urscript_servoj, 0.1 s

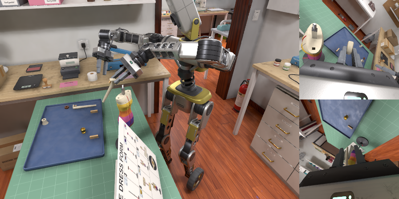R joints 78 83 -61 121 -84 65 123, 441 -274 300, 52 39 -76, -82 1 -57, 32. L joints 117 10 -102 108 53 -66 -62, 487 -92 336, 78 -32 -53, -12 -92 37, 17. Torso joints 466. Base. Camera 948 556 751, -60 -57 -56, -68 73 0
servoj([1.3677, 1.4416, -1.0654, 2.1199, -1.4698, 1.1321, 2.1478]) # right
rq_move(182) # right
servoj([2.0387, 0.1818, -1.7841, 1.8905, 0.9198, -1.1453, -1.0816]) # left
rq_move(215) # left
set_torso([0.466])
set_base([0.000, 0.000, 0.0000])

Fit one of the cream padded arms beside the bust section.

servoj([1.3328, 1.6093, -1.0656, 2.1941, -1.3759, 1.0731, 2.0528]) # right
servoj([2.0913, 0.1828, -1.7550, 1.8668, 1.1573, -1.2257, -1.1925]) # left
rq_move(229) # left
set_base([0.000, 0.000, 0.0004])
